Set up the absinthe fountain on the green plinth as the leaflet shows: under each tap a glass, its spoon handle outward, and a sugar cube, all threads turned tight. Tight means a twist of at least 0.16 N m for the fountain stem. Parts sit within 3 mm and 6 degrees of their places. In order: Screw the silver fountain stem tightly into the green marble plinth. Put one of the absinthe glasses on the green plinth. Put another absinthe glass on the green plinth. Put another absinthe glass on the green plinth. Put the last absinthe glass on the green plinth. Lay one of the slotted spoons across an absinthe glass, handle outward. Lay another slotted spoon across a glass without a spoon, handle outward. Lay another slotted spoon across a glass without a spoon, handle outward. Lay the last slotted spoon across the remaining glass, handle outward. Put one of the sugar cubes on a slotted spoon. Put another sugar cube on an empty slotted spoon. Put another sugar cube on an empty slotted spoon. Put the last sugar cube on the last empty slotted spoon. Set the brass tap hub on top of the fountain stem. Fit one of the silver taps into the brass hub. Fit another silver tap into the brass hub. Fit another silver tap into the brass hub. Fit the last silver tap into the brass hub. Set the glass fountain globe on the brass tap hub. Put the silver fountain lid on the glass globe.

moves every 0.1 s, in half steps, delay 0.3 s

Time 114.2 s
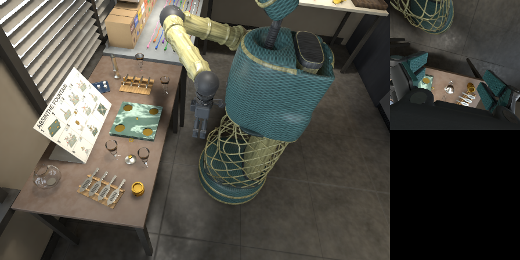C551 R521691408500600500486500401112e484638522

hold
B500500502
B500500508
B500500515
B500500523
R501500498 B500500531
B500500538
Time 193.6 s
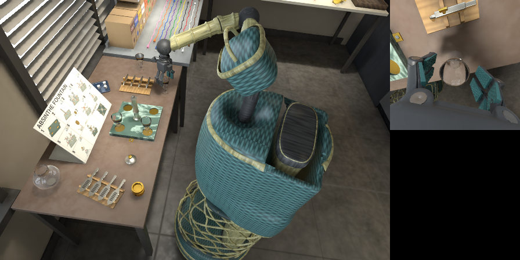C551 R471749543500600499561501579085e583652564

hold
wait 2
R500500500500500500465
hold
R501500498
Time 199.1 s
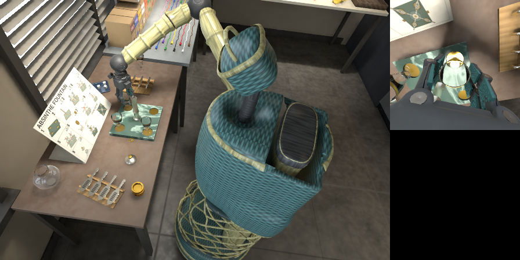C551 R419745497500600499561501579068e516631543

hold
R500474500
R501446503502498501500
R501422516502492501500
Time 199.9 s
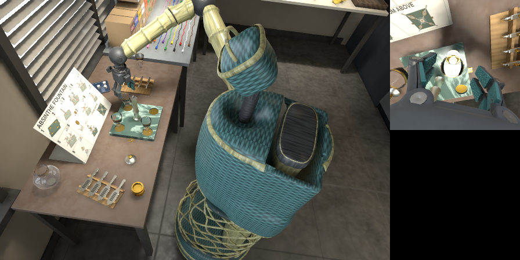C551 R419730501499600500557501582085e522626544

R501506604500462500500
R503514605500462500500
R503516605502462501500
R504516603503462499500
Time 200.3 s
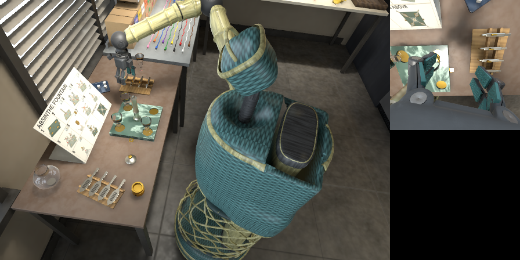C551 R420726522499600499534501594085e531631550

R502516602503462499500
R501516604502462501500
R502516602502462501500
R504514603502462501500
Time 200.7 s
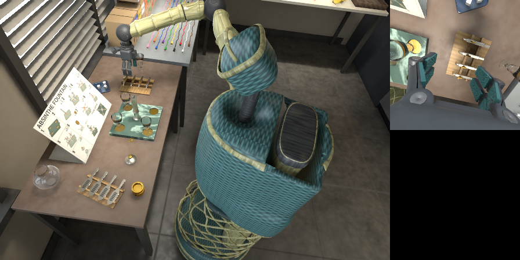C551 R421730545500600499505501600085e536639555

R504514603502462501500
R504514603503462499500
R502516602503462499500
R500516601502462501500
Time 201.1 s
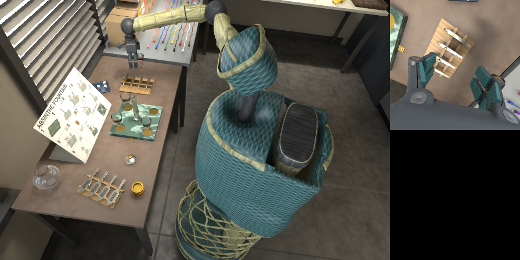C551 R422733568500600499476501597085e538646558

R501514599502464501500
R502514589502468501500
R502514571502474501500
R501516543502484501500
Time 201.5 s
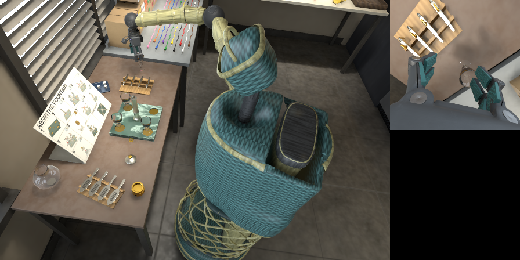C551 R423737590500600499450501587085e536653559

R500518518503492499500
R498512504
R498504499502500501500
hold
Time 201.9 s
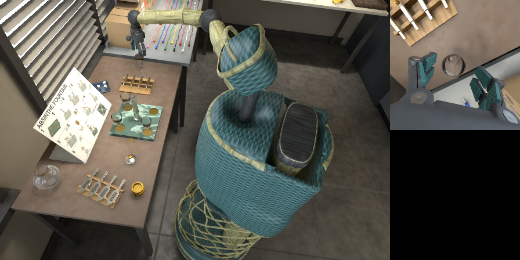C551 R423741601500600499439501579085e533657559

hold
hold
hold
hold
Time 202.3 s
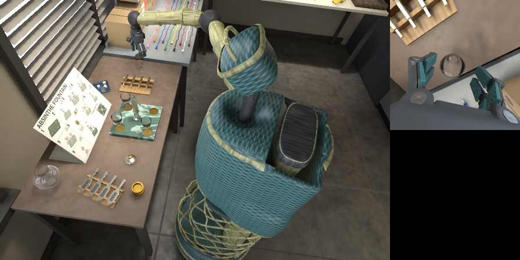C551 R423741601500600499439501579085e533657559

R501504494
R503512490
R503524490
R501532494
R499528497
